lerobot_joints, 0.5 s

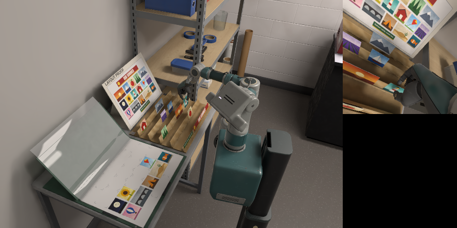R joints 87 104 -91 80 93 -60 -7, 344 -668 54, -18 4 -98, 93 -32 -19, 9, tips 15 30 124, 15 64 126, 6 44 74, -10 40 66, -21 39 59. Torso joints 654. Base. Camera 117 784 1084, 16 -77 -62, -97 -23 3
{"j1.pos": 86.8, "j2.pos": 104.2, "j3.pos": -91.0, "j4.pos": 79.5, "j5.pos": 93.1, "j6.pos": -59.7, "j7.pos": -7.2, "grip.pos": 9, "thumb_x.pos": 14.8, "thumb_y.pos": 29.9, "thumb_z.pos": 124.0, "index_x.pos": 15.4, "index_y.pos": 63.6, "index_z.pos": 125.7, "middle_x.pos": 6.5, "middle_y.pos": 43.7, "middle_z.pos": 73.9, "ring_x.pos": -9.7, "ring_y.pos": 39.8, "ring_z.pos": 65.8, "little_x.pos": -20.9, "little_y.pos": 38.8, "little_z.pos": 59.3, "t1.pos": 654.1, "forward.pos": 0.0, "left.pos": 0.0, "turn_left.pos": 0.0}

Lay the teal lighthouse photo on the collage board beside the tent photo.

{"j1.pos": 86.8, "j2.pos": 104.2, "j3.pos": -91.0, "j4.pos": 79.5, "j5.pos": 93.1, "j6.pos": -59.7, "j7.pos": -7.2, "grip.pos": 0, "thumb_x.pos": 14.9, "thumb_y.pos": 39.4, "thumb_z.pos": 124.9, "index_x.pos": 16.5, "index_y.pos": 52.7, "index_z.pos": 125.9, "middle_x.pos": 6.4, "middle_y.pos": 43.8, "middle_z.pos": 73.5, "ring_x.pos": -10.0, "ring_y.pos": 39.3, "ring_z.pos": 65.1, "little_x.pos": -20.7, "little_y.pos": 38.7, "little_z.pos": 59.2, "t1.pos": 654.1, "forward.pos": 0.0, "left.pos": 0.1, "turn_left.pos": 0.0}
